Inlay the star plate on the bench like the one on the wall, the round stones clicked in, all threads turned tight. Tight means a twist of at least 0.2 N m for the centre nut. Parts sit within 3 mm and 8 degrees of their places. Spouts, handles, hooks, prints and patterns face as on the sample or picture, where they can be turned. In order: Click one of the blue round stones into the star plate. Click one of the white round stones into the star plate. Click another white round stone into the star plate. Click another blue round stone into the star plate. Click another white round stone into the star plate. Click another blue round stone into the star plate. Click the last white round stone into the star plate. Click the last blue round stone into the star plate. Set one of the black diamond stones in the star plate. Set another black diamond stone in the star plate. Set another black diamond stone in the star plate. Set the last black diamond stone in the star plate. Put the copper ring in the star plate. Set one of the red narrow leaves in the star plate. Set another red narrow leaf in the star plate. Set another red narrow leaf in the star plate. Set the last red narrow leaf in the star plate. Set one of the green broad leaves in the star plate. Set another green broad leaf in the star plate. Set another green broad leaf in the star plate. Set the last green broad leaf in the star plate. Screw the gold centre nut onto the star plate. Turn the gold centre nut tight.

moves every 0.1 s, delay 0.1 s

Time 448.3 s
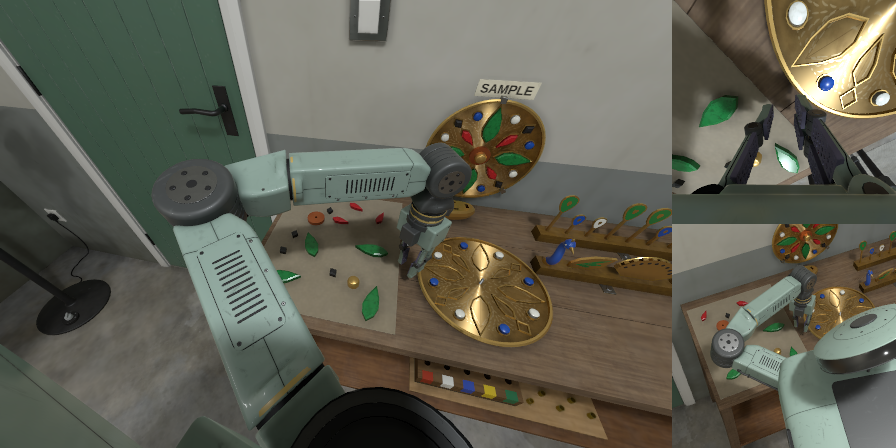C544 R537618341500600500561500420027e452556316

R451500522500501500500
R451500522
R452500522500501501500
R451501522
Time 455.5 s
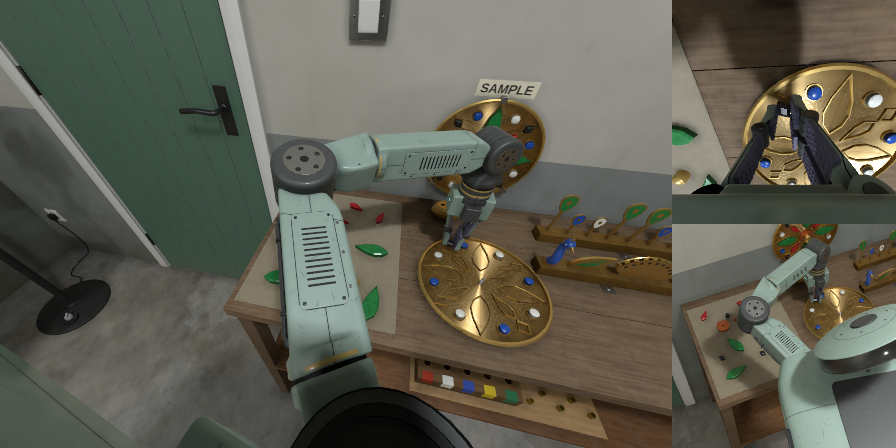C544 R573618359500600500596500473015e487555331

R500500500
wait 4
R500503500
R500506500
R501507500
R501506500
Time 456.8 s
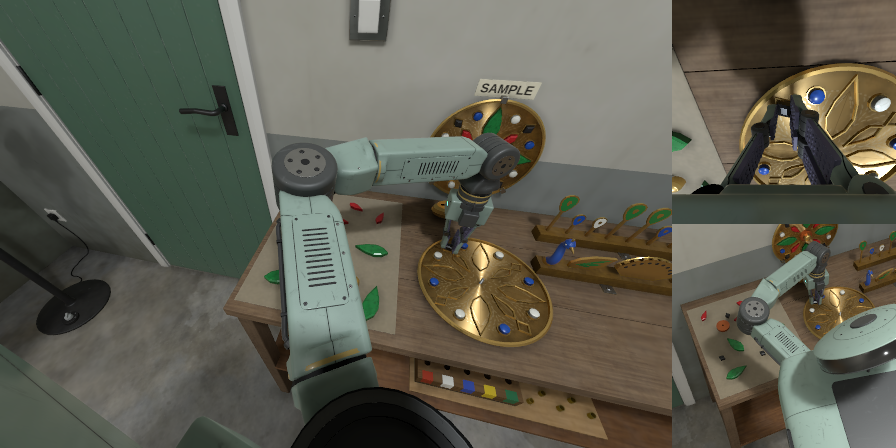C544 R573622359500600500596500473015e487556332

R500503500
R500503500
hold
hold
R500500500
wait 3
R500500500500500500510
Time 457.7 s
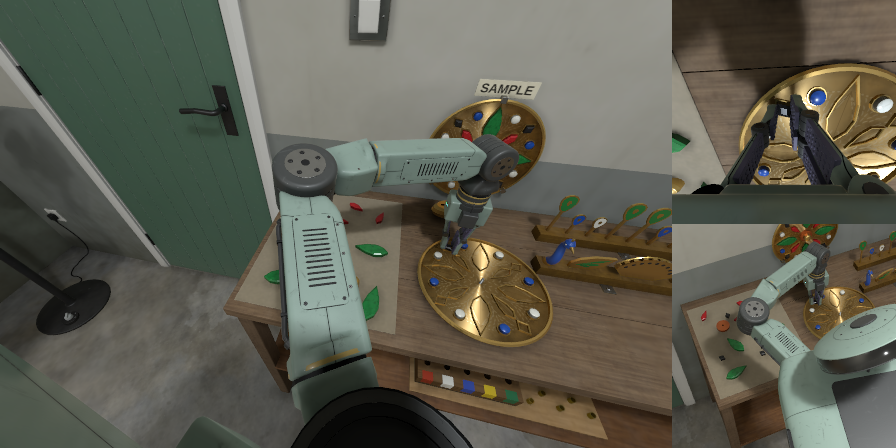C544 R573622359500600500596500473015e487556332

R500500500500500500506
hold
hold
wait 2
R500497500
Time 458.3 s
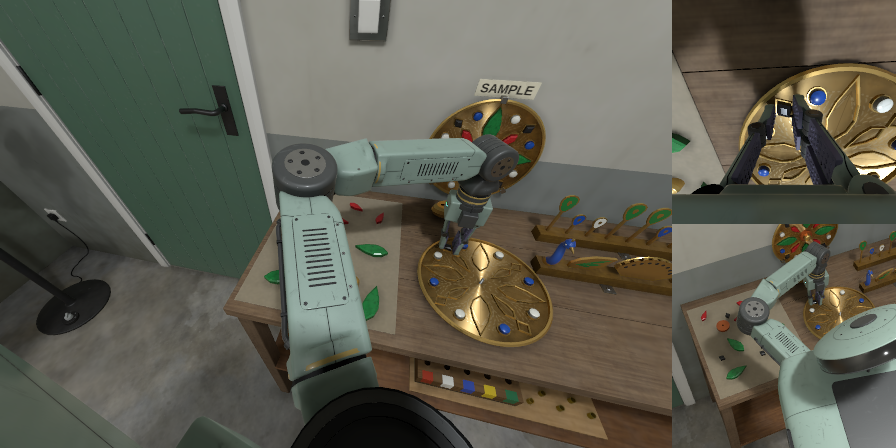C544 R573622359500600500596500473021e487556332

R500493500
R498491501
R493490503500501500500
R486491507500503500506
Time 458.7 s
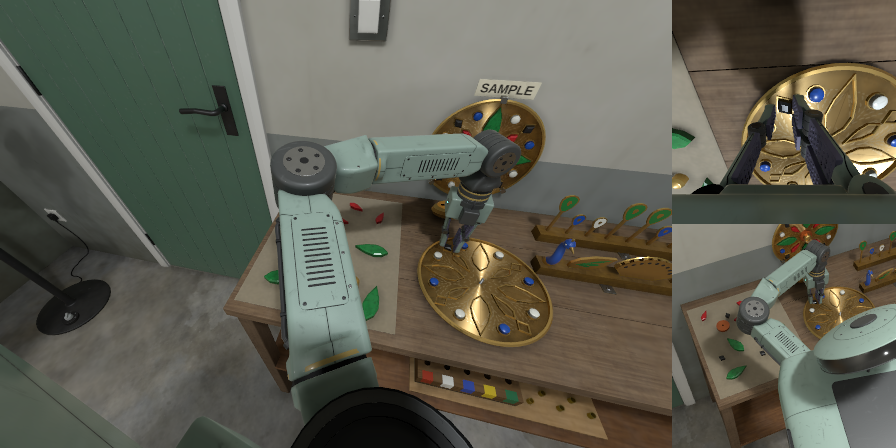C544 R572619360500600500596500472021e486555331

R477493511500505500500
R469496515500506500500
R461498518500508500500
R457499520500509500500
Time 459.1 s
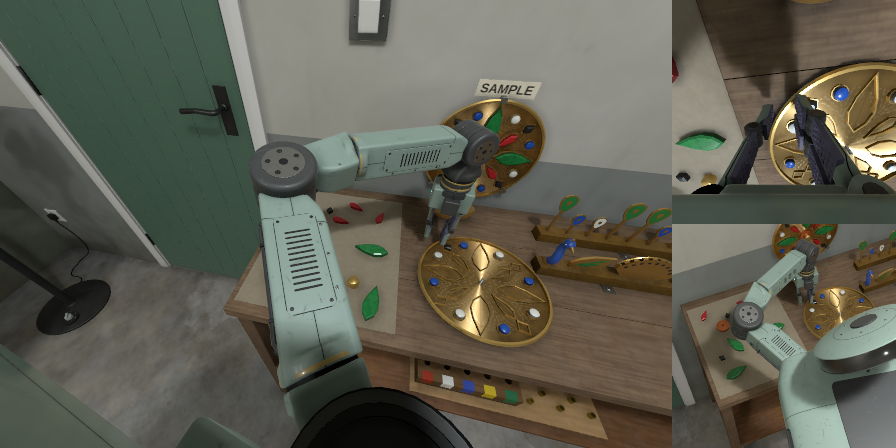C544 R560617365500600500593500464027e477555329

R455499522500509500500
R456500521500509500500
R455500521500509501500
R456500521500509501500
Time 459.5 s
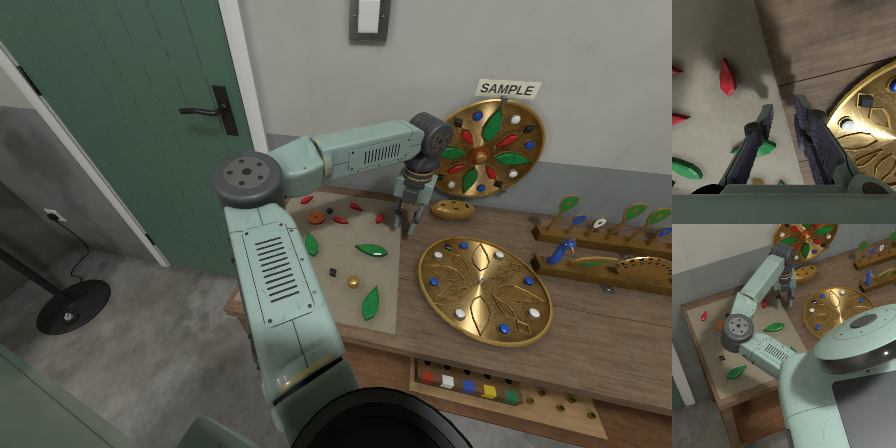C544 R541617374500600500588500452027e466556324

R456500521500509500500
R456500521500509500500
R455500521501509500500
R455500521501509501500
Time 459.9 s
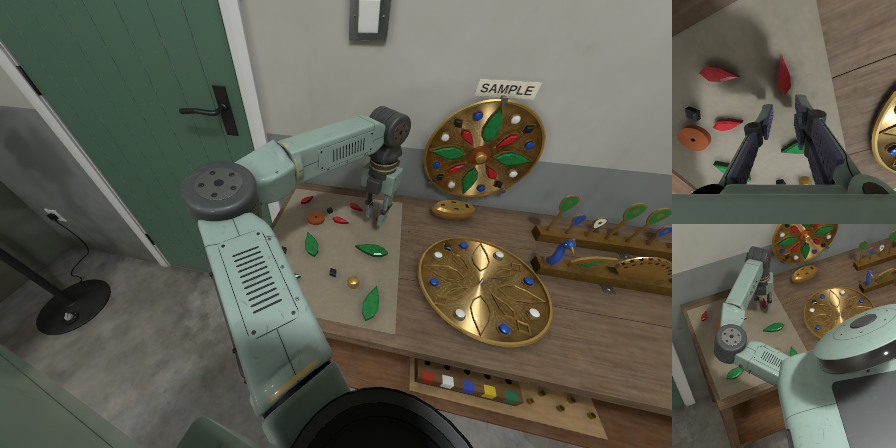C544 R522617383500600500581499441027e458558320

R455501521500509501500
R458501520500509500500
R460502519500509500500
R467501516500507500500
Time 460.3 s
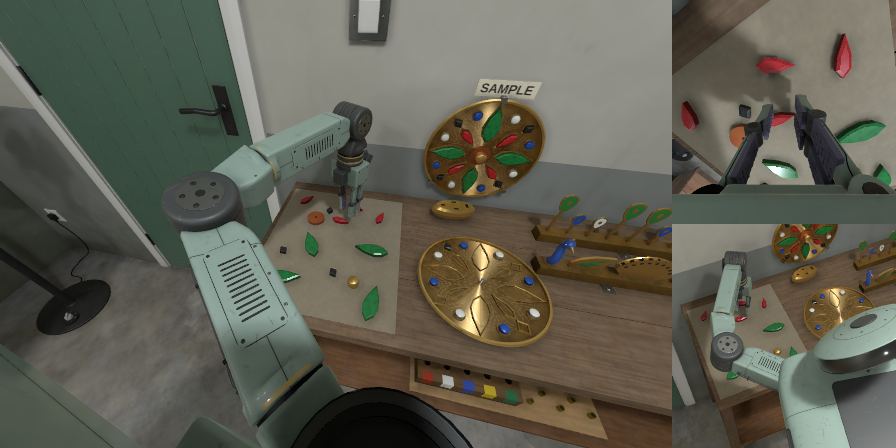C544 R504617392501600500572499431027e453560317

R472502513500505501500
R479502510501504501500
R486502507501503500500
R493501504500502500500
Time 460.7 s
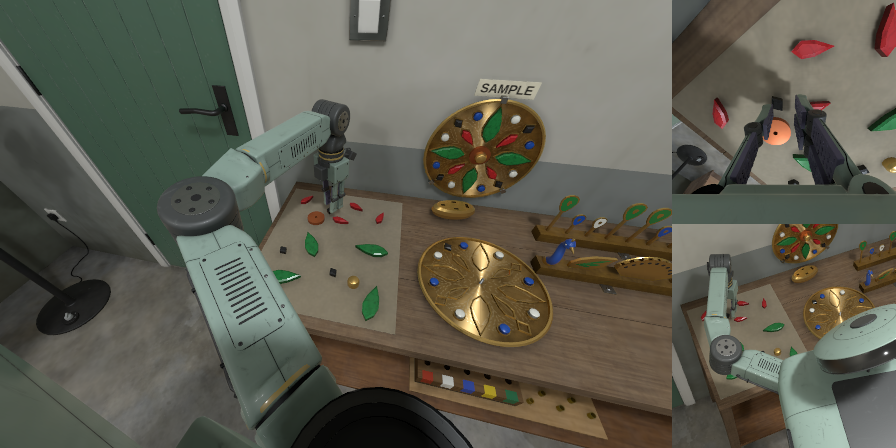C544 R495618396500600500568500427027e452561317

R497500502
R499500501
hold
hold
hold
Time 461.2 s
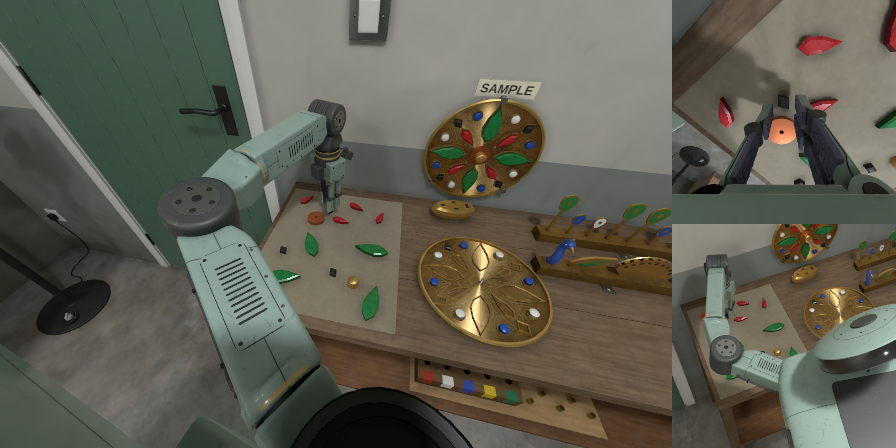C544 R494618397500600500567500426027e452561317

R500503500
R500506501
R500508501501500500500
R501509501
R500509500
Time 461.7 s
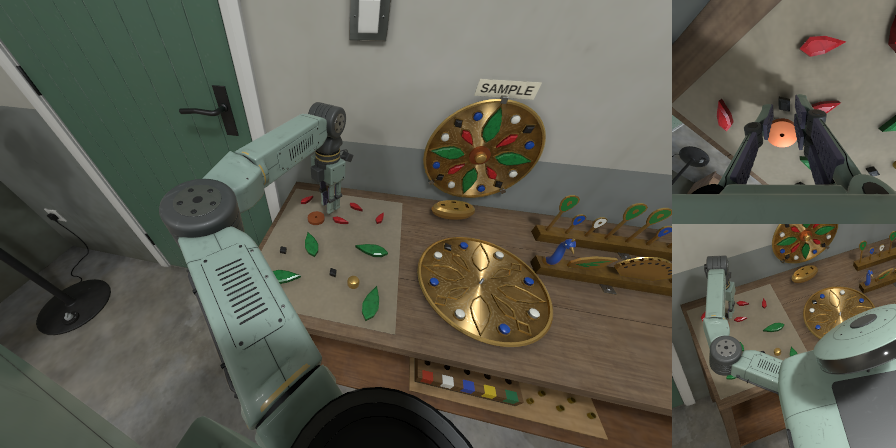C544 R494620397500600500567500426027e452562317

R500508500
R500505500
R500502500
R500501500
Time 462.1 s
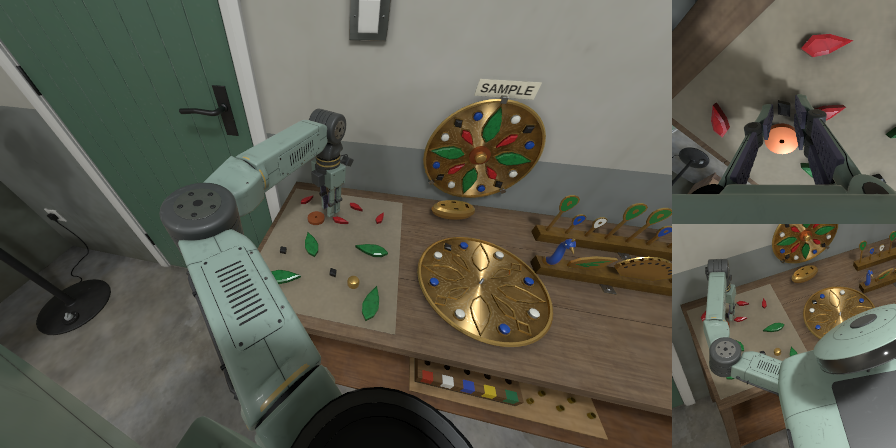C544 R494623397500600500567500426027e452564317

R500501500500500500482
hold
hold
hold
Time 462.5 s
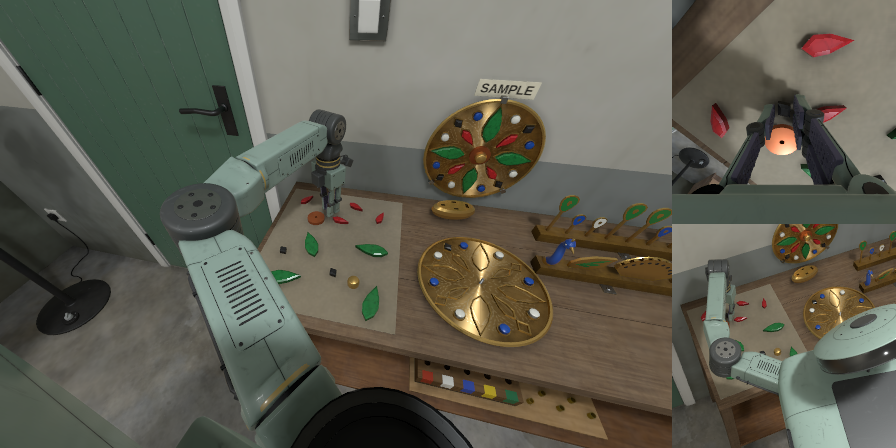C544 R494623397500600501567500426016e452564317

hold
hold
hold
hold
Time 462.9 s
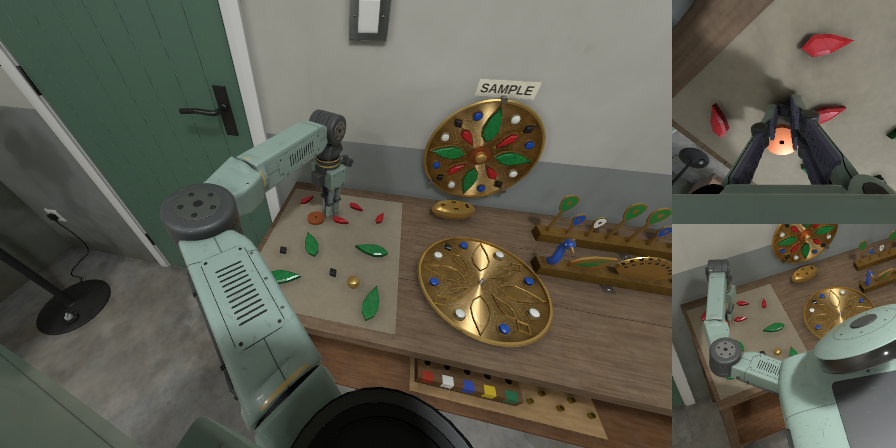C544 R494623397500600501567500426015e452564317

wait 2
R500497500
R500495500
R500491500
R501489500
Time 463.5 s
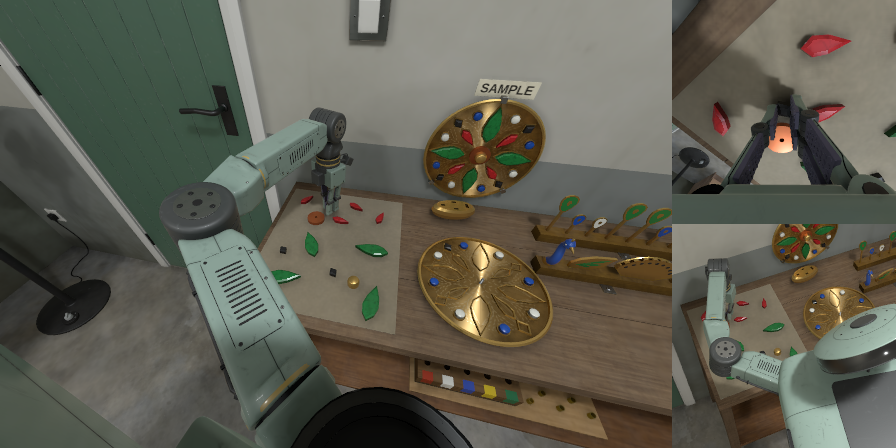C544 R494622397500600501567500426015e452563317

R505488498500502500500
R512489495500504500500
R522491490500505500500
R530494486499507500500
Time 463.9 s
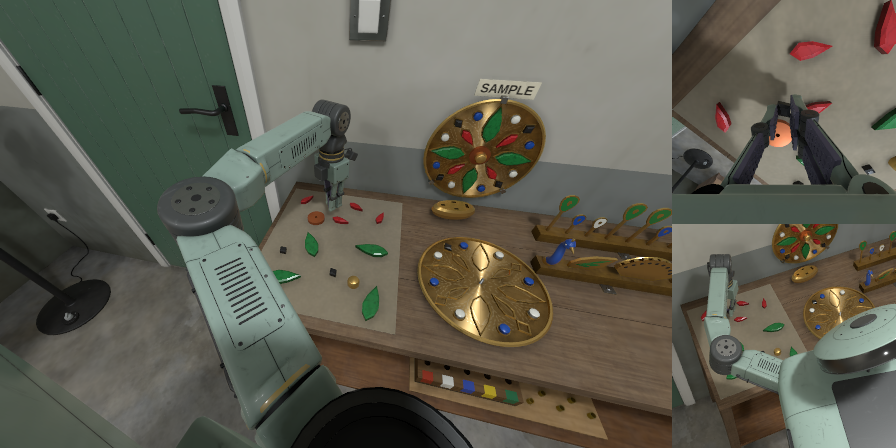C544 R497617396500600501564501423015e452561317

R539497482499510500500
R544498480500511500500
R547499479500511500500
R546500479500511500500
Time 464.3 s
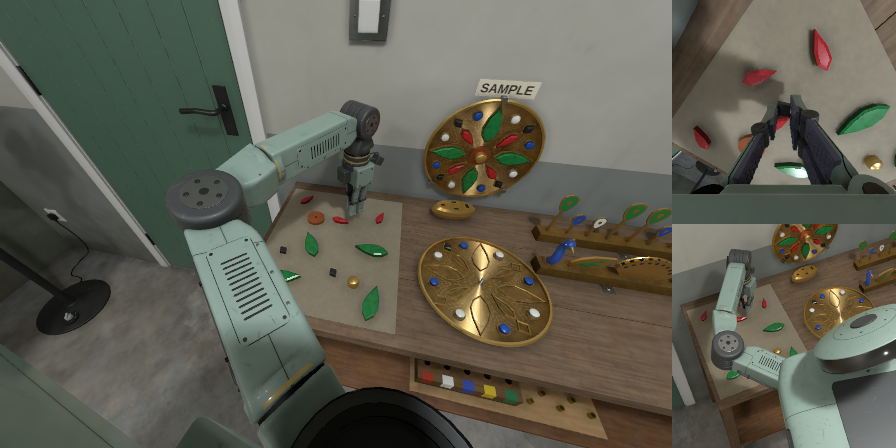C544 R516616387500600501552501414015e456559319

R546500479499512499500e516502511
R547500479499512499500e517503511
R546500480500511500500e520502512
R547500479500511500500e522500512
